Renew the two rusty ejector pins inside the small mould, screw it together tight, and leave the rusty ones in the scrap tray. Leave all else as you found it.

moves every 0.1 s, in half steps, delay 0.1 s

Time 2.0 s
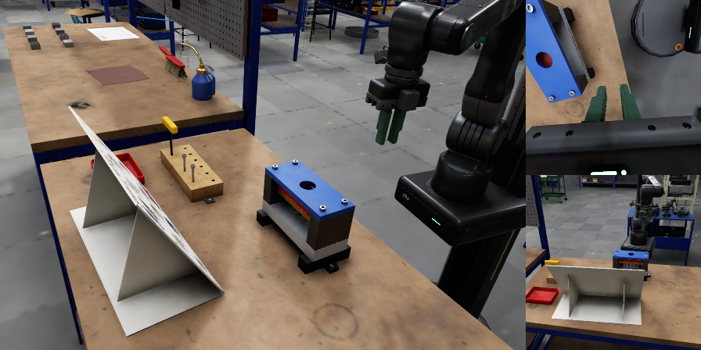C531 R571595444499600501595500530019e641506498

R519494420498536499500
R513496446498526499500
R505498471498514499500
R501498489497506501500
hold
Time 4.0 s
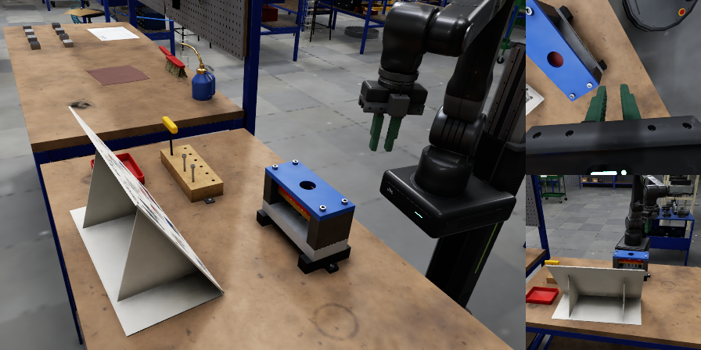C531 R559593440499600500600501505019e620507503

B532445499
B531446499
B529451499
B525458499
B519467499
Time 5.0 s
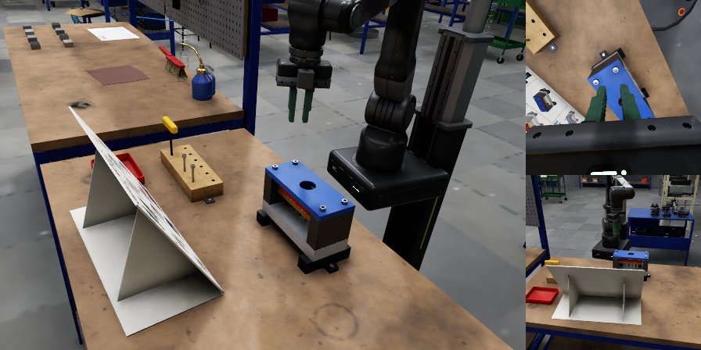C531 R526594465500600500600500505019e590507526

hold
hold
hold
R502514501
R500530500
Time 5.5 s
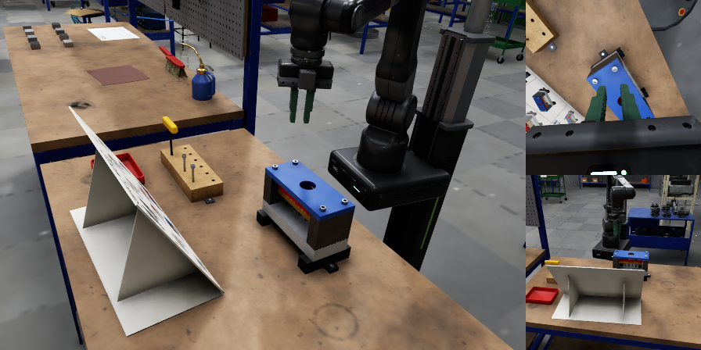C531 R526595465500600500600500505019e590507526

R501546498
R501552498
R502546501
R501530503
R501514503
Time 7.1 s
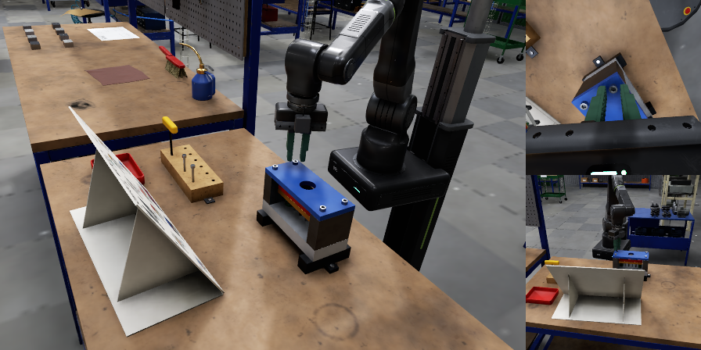C531 R527619465501600500600499505019e584510518

hold
hold
hold
R502500501500500500489
hold
hold
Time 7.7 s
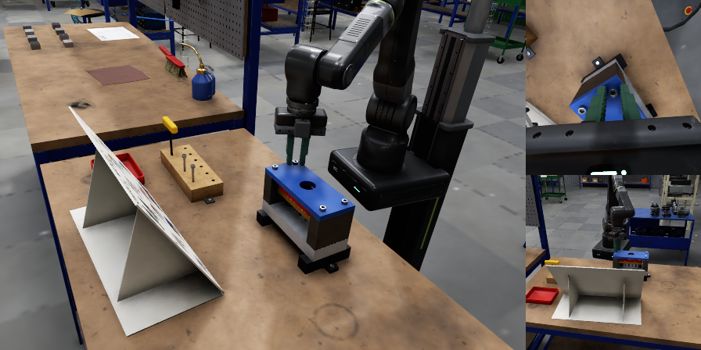C531 R527621465500600500600499505019e583510516

hold
hold
hold
R501498503500500500495
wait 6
R503498504500450500500
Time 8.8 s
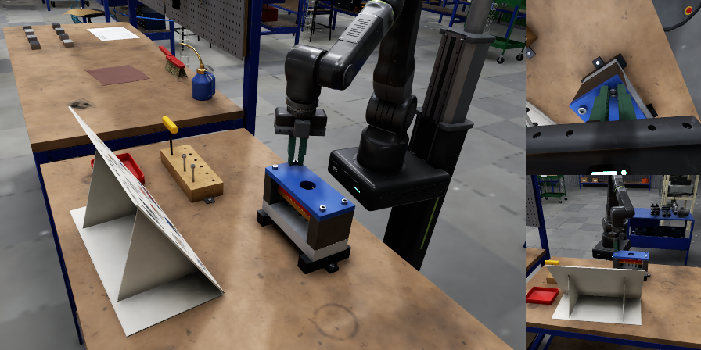C531 R526621465500600500600500505012e583510516

R503498504500400500500
R503498504500378500500
R503498504498376499500
R503498504498376499500
R503496504500378500500
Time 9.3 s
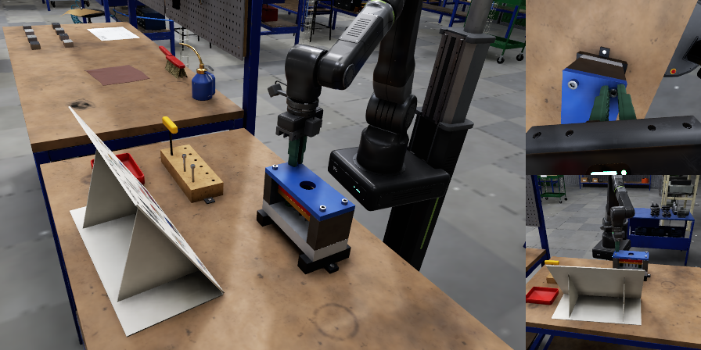C531 R526621465500600500548500588012e583510517

R503496504500378500500
R503496504500378500500
R503498504500376500500
R503498504500376500500
R503498504500378500500
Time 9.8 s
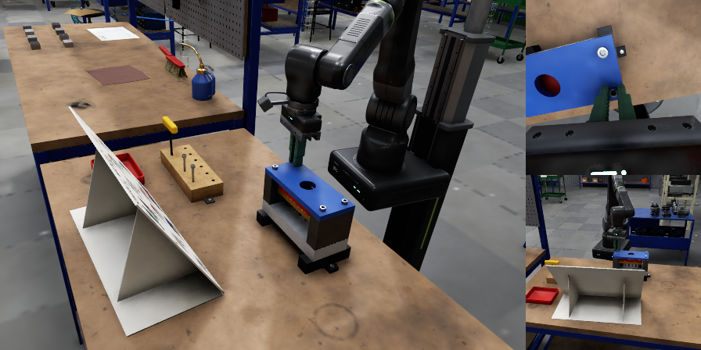C531 R526621465500600500451500587012e583510517

R503498504500378500500
R503498504500376500500
R503498504500376500500
R503498504500376500500
R503498504500378500500
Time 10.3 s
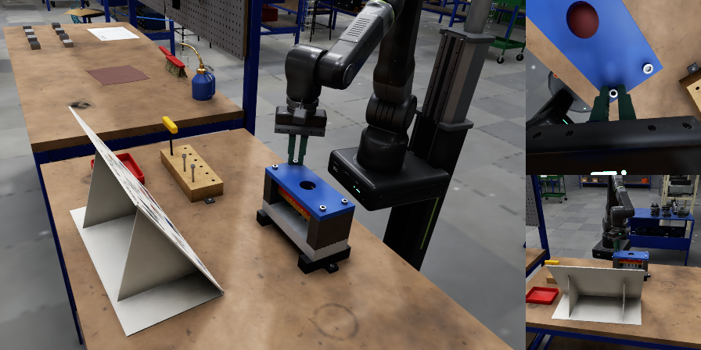C531 R526621465500600500400500494012e583510517

R503498504500378500500
R503498504500376500500
R504498502500376500500
R504498502500378500500
R504498502500378500500
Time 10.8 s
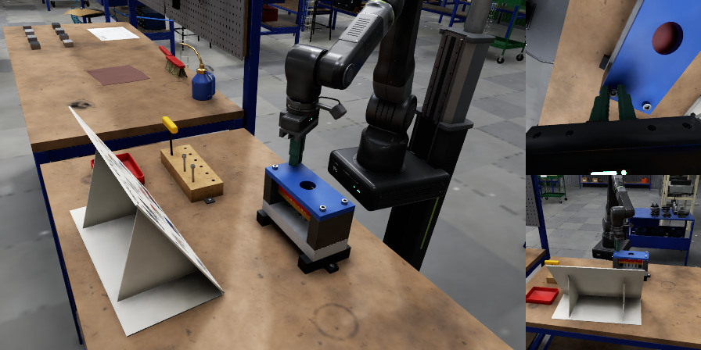C531 R526620465500600500473500404012e583510517

R503498504500384500510
R503498504500426500508
R503498504500472500500
hold
R502498501500508500500
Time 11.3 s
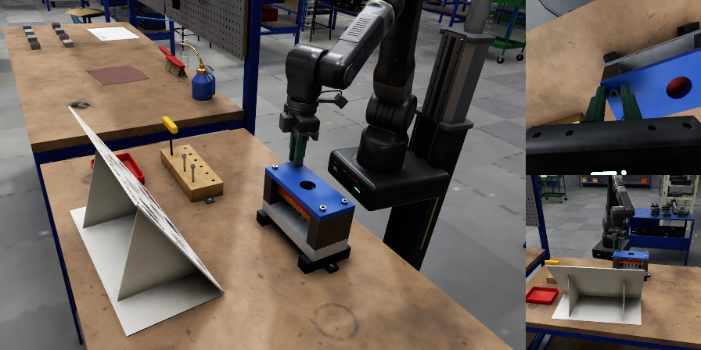C531 R527620465500600500528500404020e583510517

R500498500500550500500
R500498500500596500500
R501500503500618500500
R501500503500622500500
R501498503500622500500
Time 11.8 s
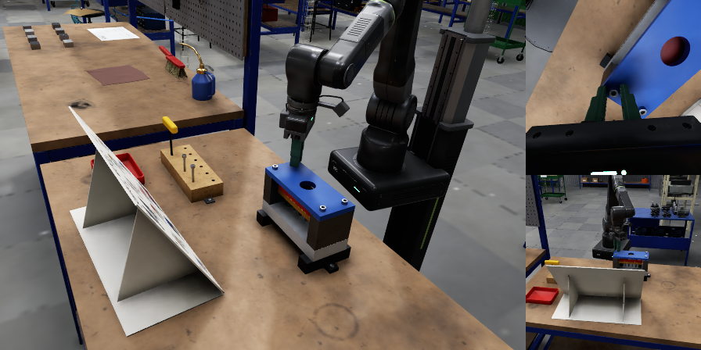C531 R527620465500600500460500408020e583510517

R500498500500622500500
R502500501500622500500
R502500501500622500500
R501498503500622500500
R499498502500622500500
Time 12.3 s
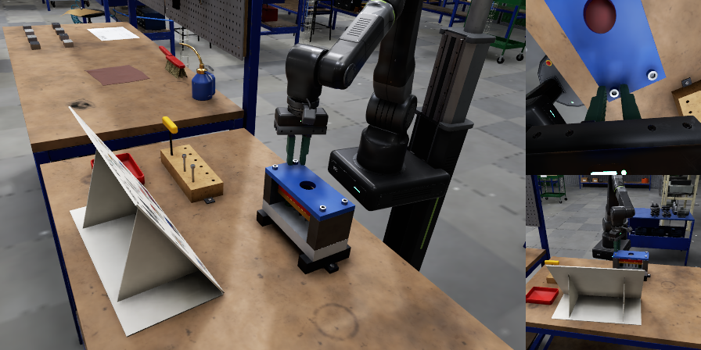C531 R527620465500600500400500496020e583510517

R501500503500622500500
R502500501500622500500
R502500501500622500500
R499498502500622500500
R501498503500622500500
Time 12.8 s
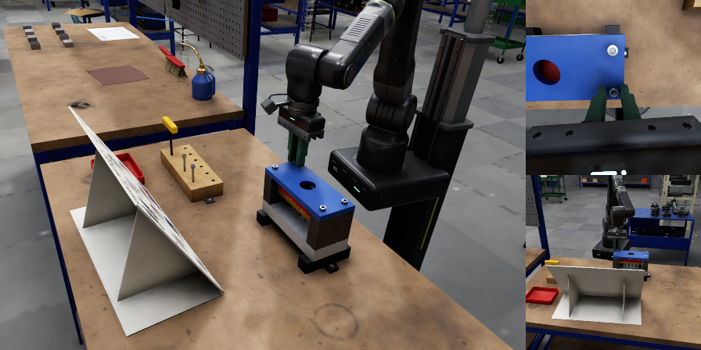C531 R527620465500600500453500588020e583510517

R501498503500622500500
R502500501500622500500
R500500500500622500500
R499500502500622500500
R501498503500622500500
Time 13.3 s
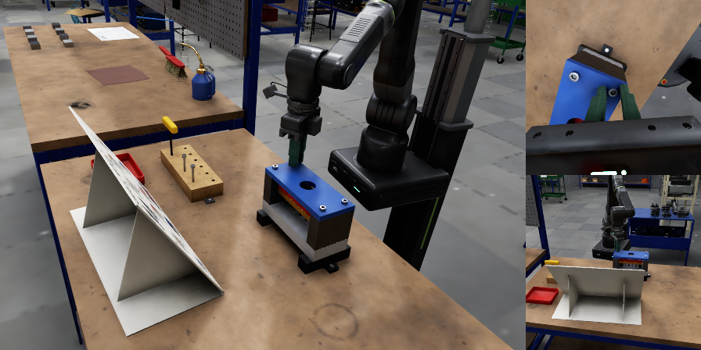C531 R527620465500600500568499574020e583510517

R501498503500622500500
R502500501500614500489
R502500501500574500500
hold
R501498503499504502500
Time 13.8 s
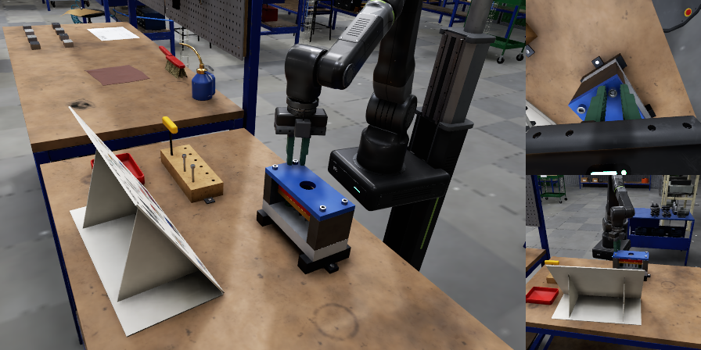C531 R527620465501600500600499505013e583510517

hold
hold
hold
R503498504500500500490
hold
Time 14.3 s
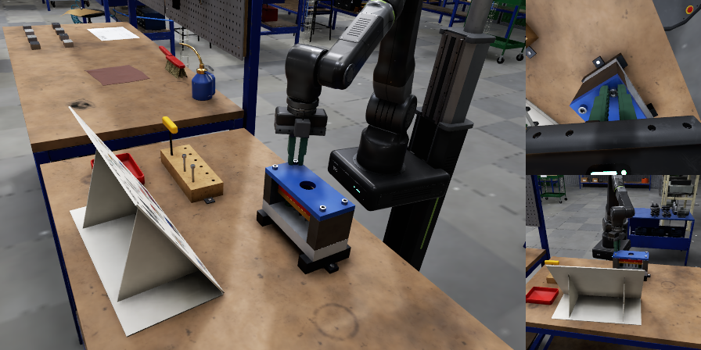C531 R526620465500600500600500505012e583510517

hold
R503498504500448500500
R503498504500398500500
R503498504500378500500
R503498504500378500500
R503498504500376500500
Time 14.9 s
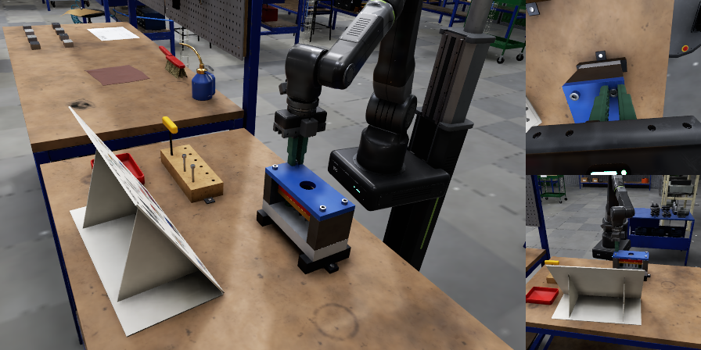C531 R526620465500600500581500558012e583510517

R503498504500376500500
R503498504500376500500
R503498504500376500500
R503498504500374500500
R503498504500374500500
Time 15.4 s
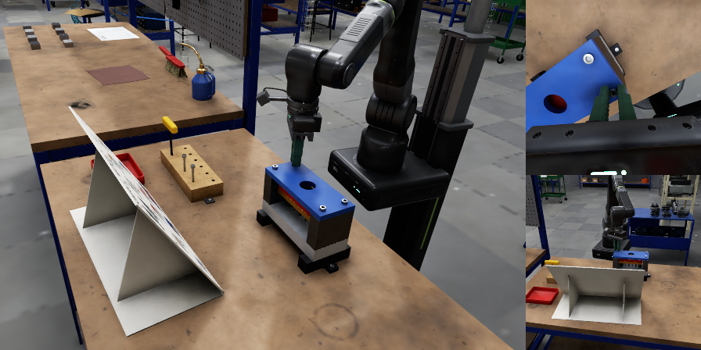C531 R526620465500600500473500596012e583510517

R503498504500376500500
R503498504500376500500
R503498504500376500500
R503498504500376500500
R503498504500376500500
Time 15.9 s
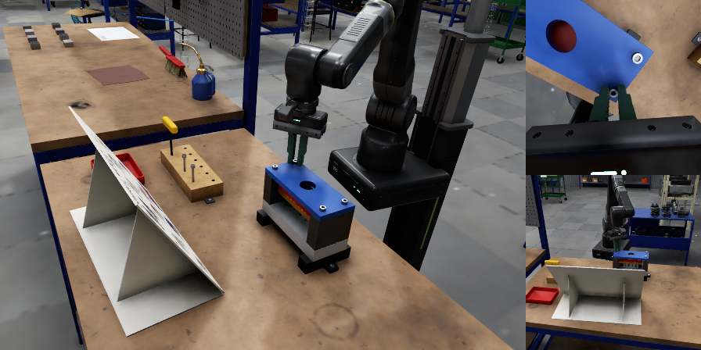C531 R526620465500600500404500528012e583510517

R503498504500376500500
R503498504500376500500
R504498502500376500500
R504498502500376500500
R504498502500374500500
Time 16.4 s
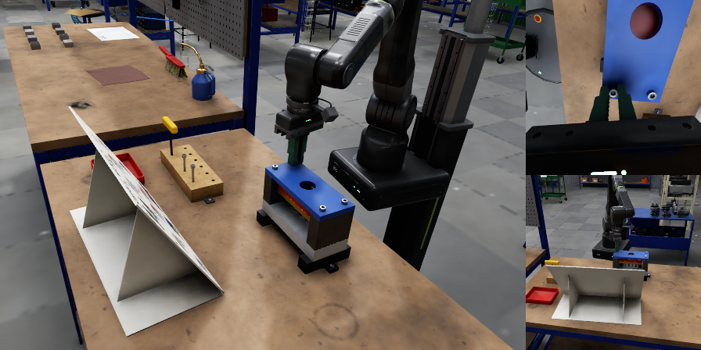C531 R526620465500600500433500426012e583510517

R503498504500374500500
R503498504498384499510
R503498504498426499507
R503498504500470500500
hold
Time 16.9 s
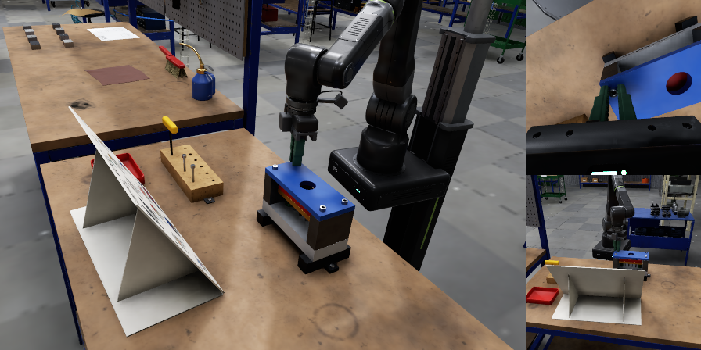C531 R526620465500600500525500403012e583510517

hold
hold
R500500500500508500500
R500500500500550500500
R502500501500594500500
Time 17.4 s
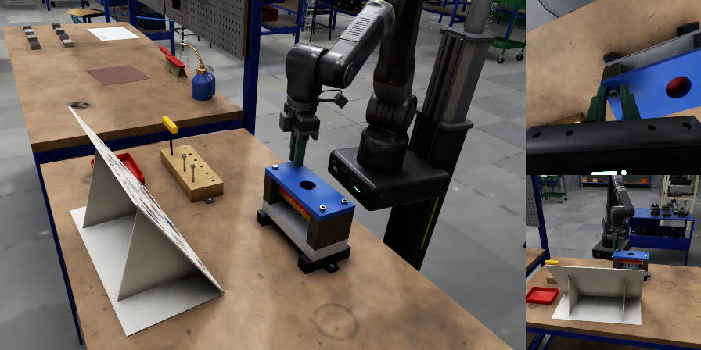C531 R527620465500600500525500403019e583510517

R501498503500618500500
R501498503500622500500
R501498503500622500500
R502500501500622500500
R500500500500622500500
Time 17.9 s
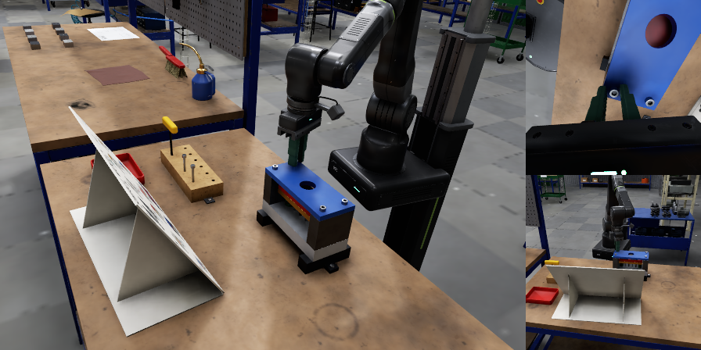C531 R527620465500600500432500426019e583510517

R499500502500622500500
R501498503500622500500
R501498503500622500500
R502500501500622500500
R502500501500622500500
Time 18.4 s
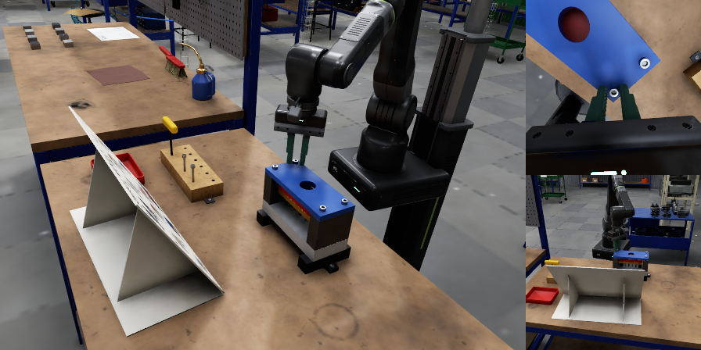C531 R527620465500600500404500529019e584510517

R501500503500622500500
R499498502500622500500
R499498502500622500500
R502498501500622500500
R502500501500622500500
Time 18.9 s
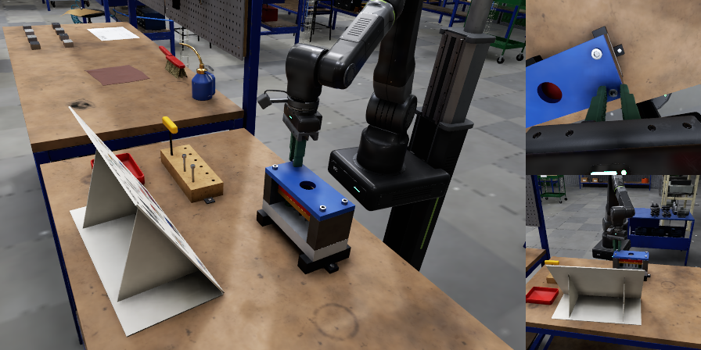C531 R526620465500600500485500599019e583510517

R502500501500622500500
R501500503498624499500
R501498503498624499500
R501498503500622500500
R500500500502614501489
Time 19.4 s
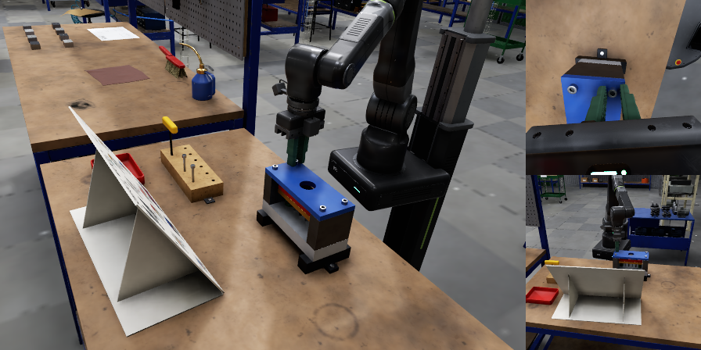C531 R527620465500600500583500556019e583510517

R500500500500572500500
hold
R501498503500504500500
hold
hold
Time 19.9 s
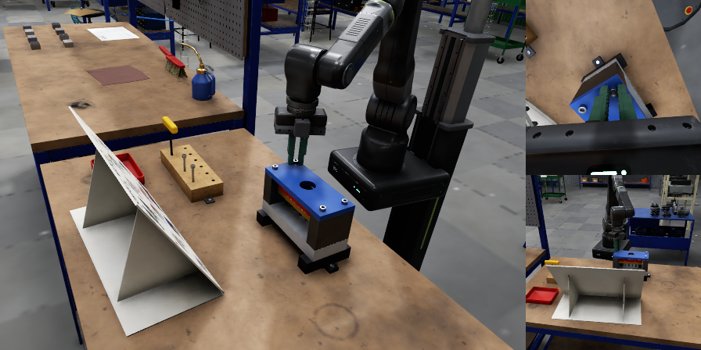C531 R526620465500600500600500505012e583510517

hold
hold
R503498504500450500500
R503498504500400500500
R503498504500378500500
R503498504500378500500
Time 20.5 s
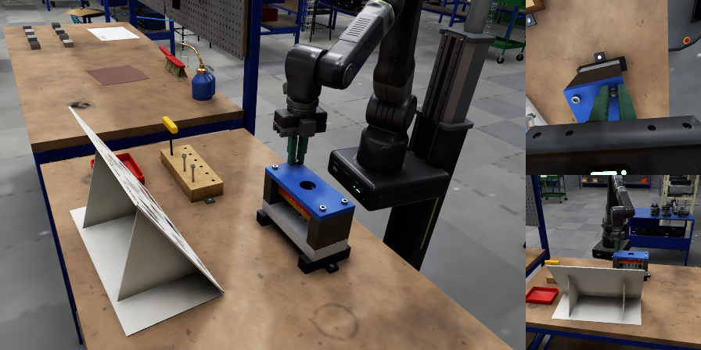C531 R526620465500600500587500549012e583510517

R503498504500376500500
R503498504500376500500
R501498503500376500500
R501498503500376500500
R501498503500376500500
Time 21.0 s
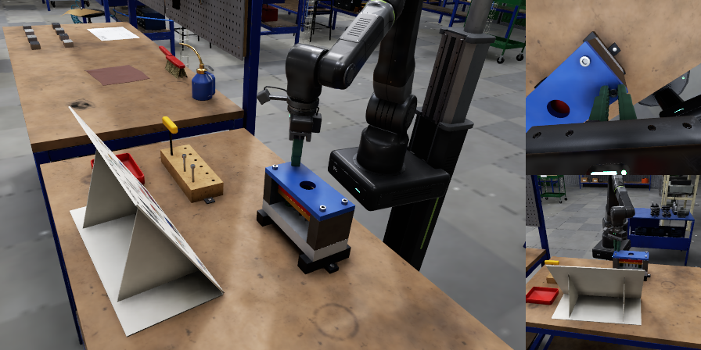C531 R526620465500600500482500598012e583510517

R501498503500378500500
R501498503500378500500
R501498503500378500500
R502498501500378500500
R502498501500378500500
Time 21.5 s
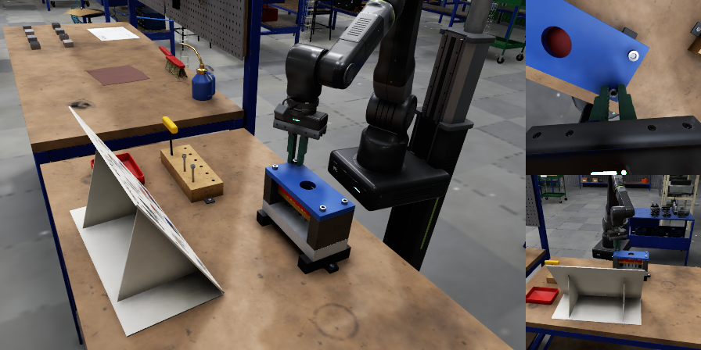C531 R526620465500600500407500537012e583510517

R504498502500378500500
R504498502500378500500
R504498502500378500500
R504498502501378498500
R504498502501378498500
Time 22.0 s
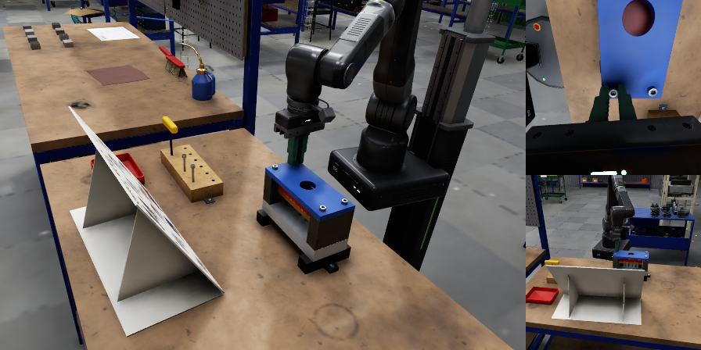C531 R526620465500600500426500433012e584510517

R504498502500378500500
R504498502500378500500
R504498502500386500510
R504498502498428499507
R503498504498472499500
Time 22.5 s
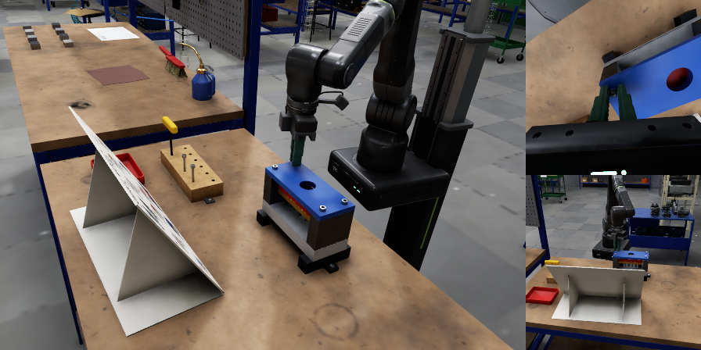C531 R526620465500600500525500403012e584510517

hold
hold
hold
R500500500500510500500
R500500500500550500500
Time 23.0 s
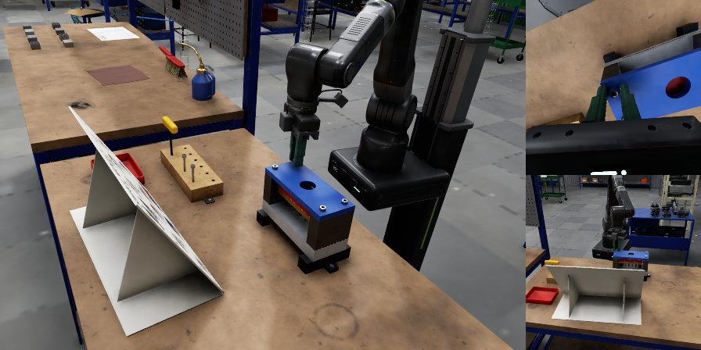C531 R527620465500600500527500404019e584510517

R502500501500594500500
R501498503500618500500
R501498503500622500500
R501498503500622500500
R502500501501622498500
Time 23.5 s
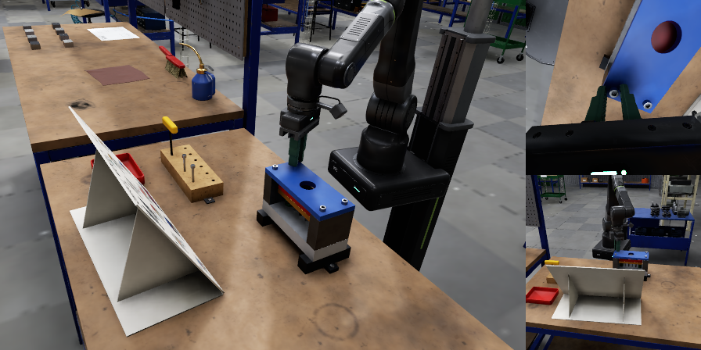C531 R527620465500600500441500419019e584510517

R502500501501622498500
R499500502500622500500
R501498503500622500500
R501498503500622500500
R500500500500622500500
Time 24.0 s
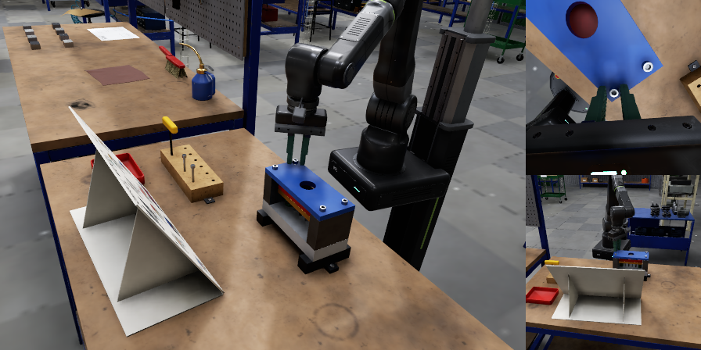C531 R527620465500600500404500529019e583510517

R500500500500622500500
R502500501500622500500
R501498503500622500500
R501498503500622500500
R501498503500622500500
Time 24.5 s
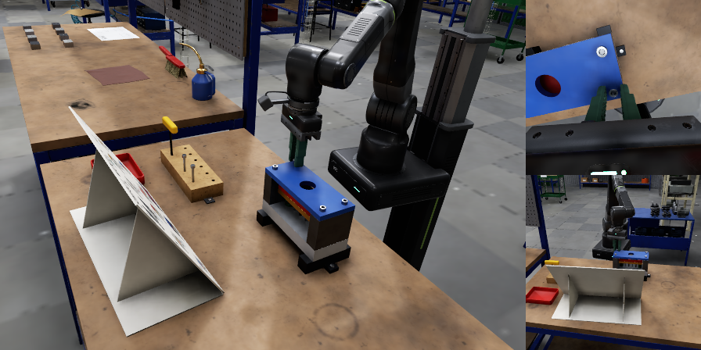C531 R527620465500600500474500596019e583510517

R502500501500622500500
R502500501500622500500
R499500502500622500500
R499498502500622500500
R501498503500624500500
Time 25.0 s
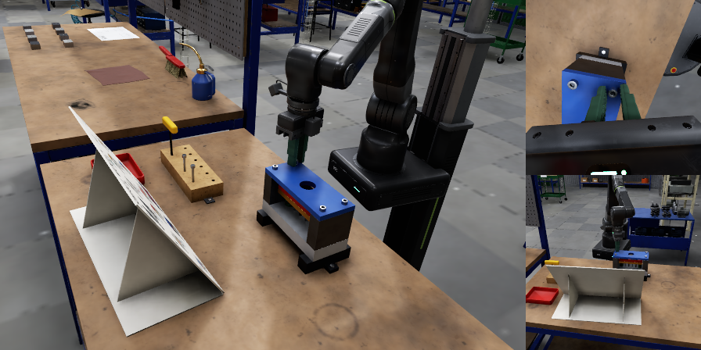C531 R526620465500600500582500557019e583510517

R502500501500614500489
R501500503500572500500
R501500503500528500500
hold
hold
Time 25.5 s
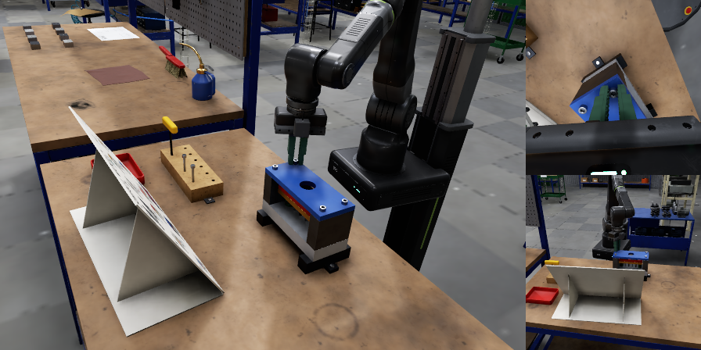C531 R526620465500600500600500504012e583510517

hold
R504498502500448500495
R504498502500398500500
R504498502500378500500
R504498502498378499500
R504498502498376499500
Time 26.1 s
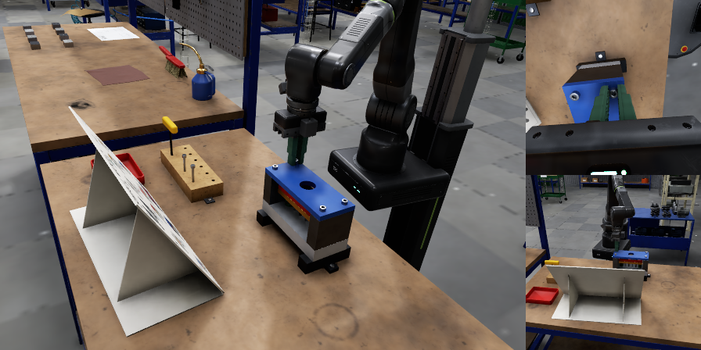C531 R526620465500600500582500558012e583510517

R504496502500376500500
R503496504500376500500
R503496504500374500500
R503496504500374500500
R504496502500376500500
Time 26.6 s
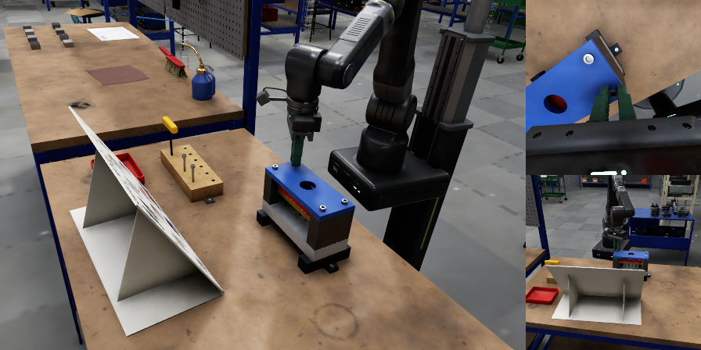C531 R526620465500600500472500596012e583510517

R504496502500376500500
R503496504500376500500
R503496504500376500500
R503496504500376500500
R503494504500374500500
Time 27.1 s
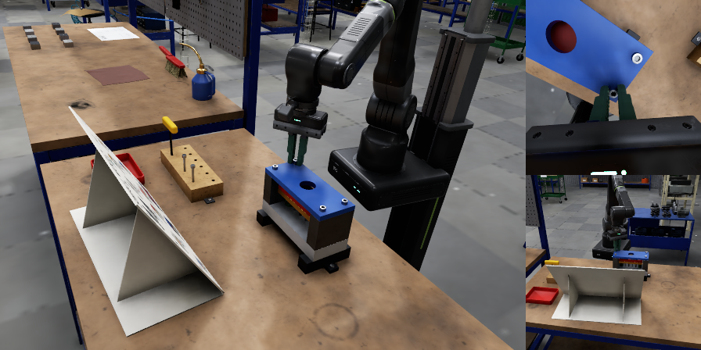C531 R526620465500600500401500517012e584510517

R503494504500374500500
R503494504500376500500
R503494504500376500500
R503494504500376500500
R503494504500376500500
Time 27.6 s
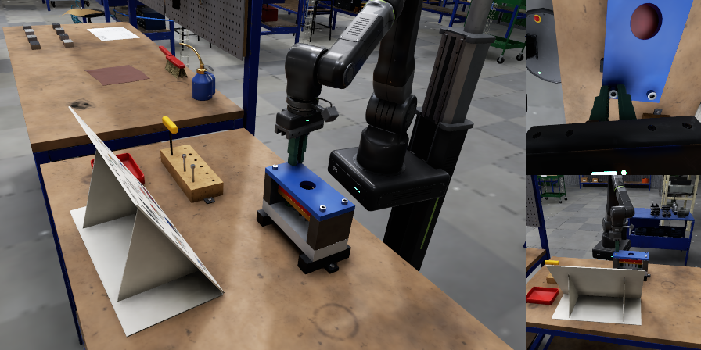C531 R526620465500600500433500425012e584510517

R501494503500376500500
R502498501500384500500
R502498501500426500500
hold
hold
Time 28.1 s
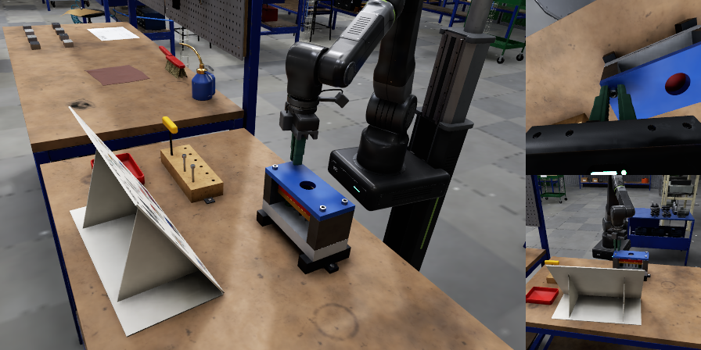C531 R527619465500600500526500403012e584510517

hold
R501500503500500500510
R501500503500500500507
hold
hold
hold
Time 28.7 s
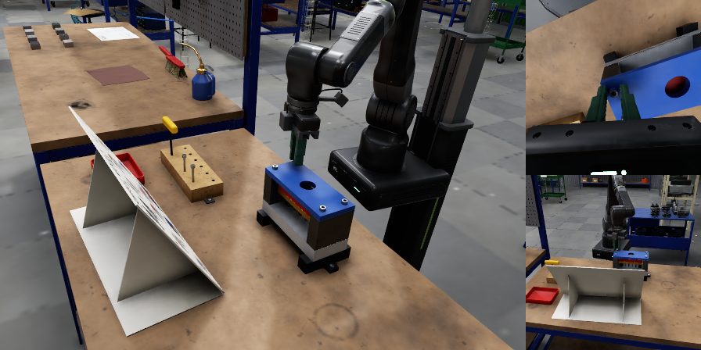C531 R527619465500600500527500404019e584510517

hold
R500494500500524500500
R500486500500568500500
R499482502500602500500
R499482502500612500500
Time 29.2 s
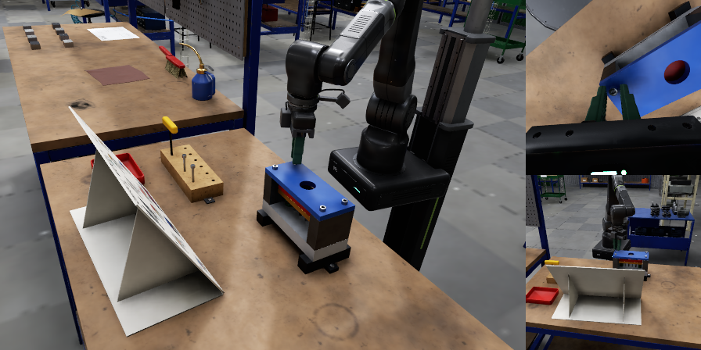C531 R527617465500600500485501401019e584510518

R496484498500614500500
R493486496500614500500
R489490495500614500500
R486496493500614500500
R486498493500614500500
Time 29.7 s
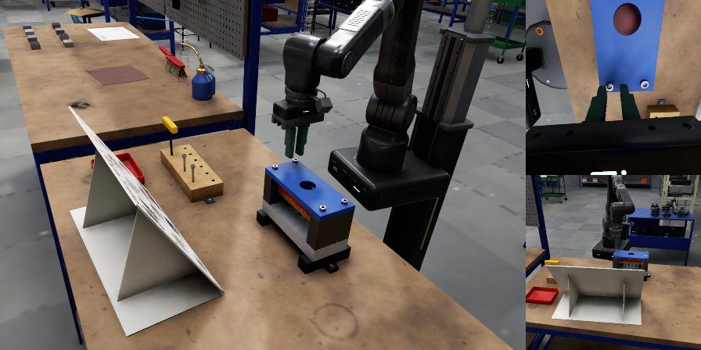C531 R525615464500600500411500454019e584510518

R486500493500614500500
R486500493500612500500
R486500493500612500500
R486498493500614500500
R486498493500614500500
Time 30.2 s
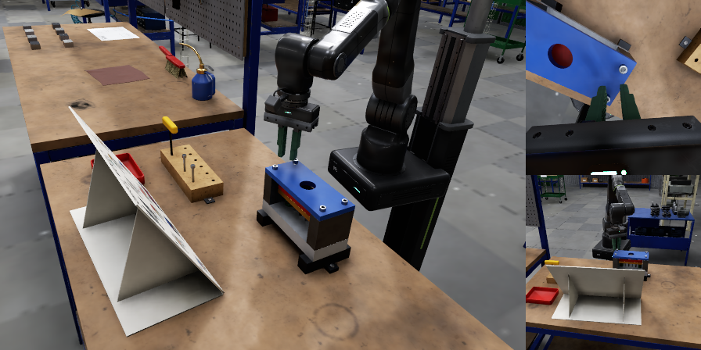C531 R521615461500600500415500553019e581511515

R486498493500614500500
R486500493500614500500
R486500493500614500500
R487500491500612500500
R487504494500612500500
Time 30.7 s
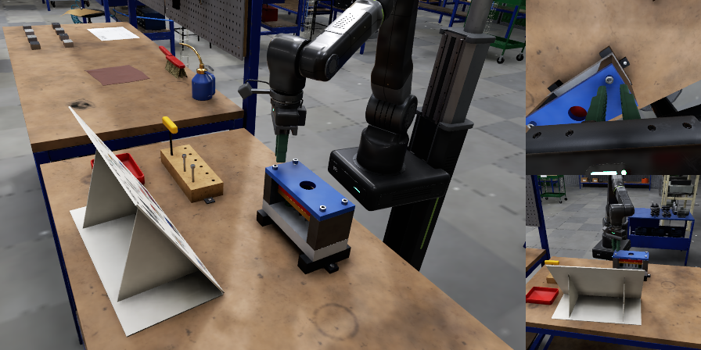C531 R516615459500600500504500600019e579512513

R491510496500614500500
R495512497500614500500
R497514501500614500500
R501516503499612502500
R501516503499610502500
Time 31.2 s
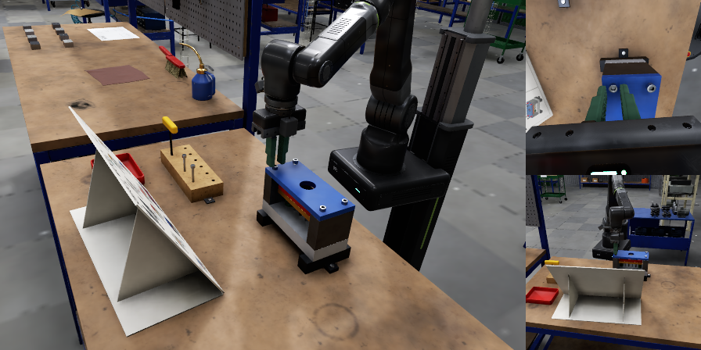C531 R514618458501600500588499547019e576514510

R502512501500584500489
R501506503500542500500
hold
hold
hold
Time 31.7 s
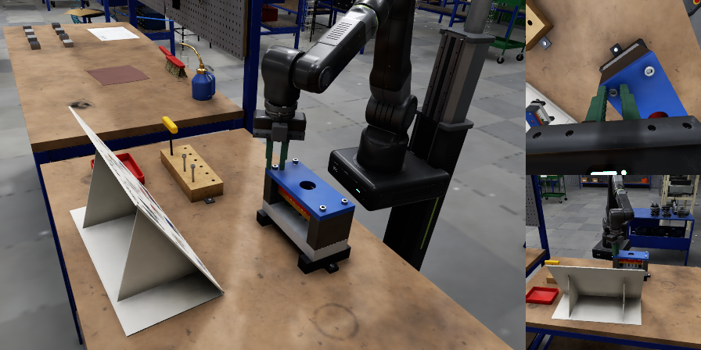C531 R514620458500600500600500500014e575514509

hold
hold
R504498502500500500495
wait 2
R504498502500450500500
R502498501500400500500
R504498502500378500500
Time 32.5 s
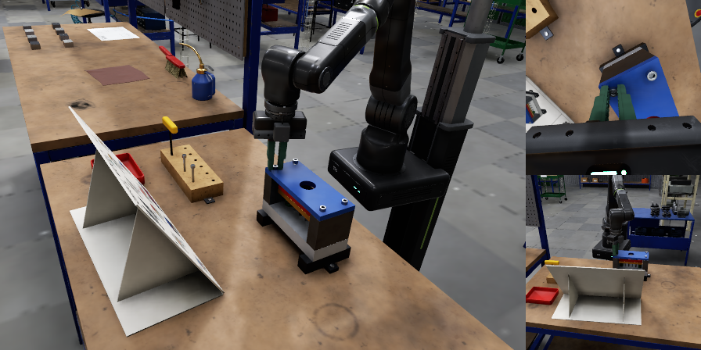C531 R514620458500600500594500534012e575514509

R504498502498376499500
R504498502500378500500
R504498502500378500500
R504498502501378498500
R504498502501378498500
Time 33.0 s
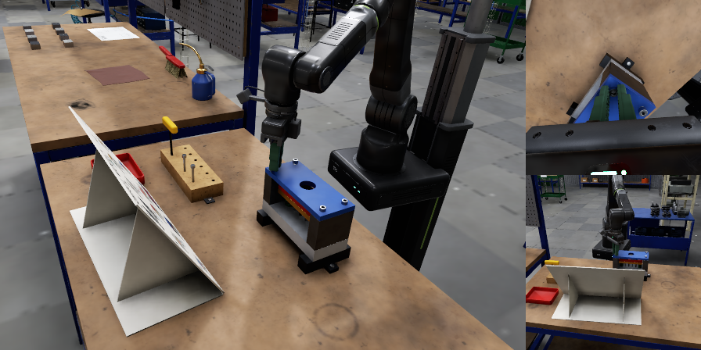C531 R514620458500600500520500598012e576514509

R504498502500378500500
R504498502500378500500
R504498502500378500500
R504498502501378498500
R504498502501378498500
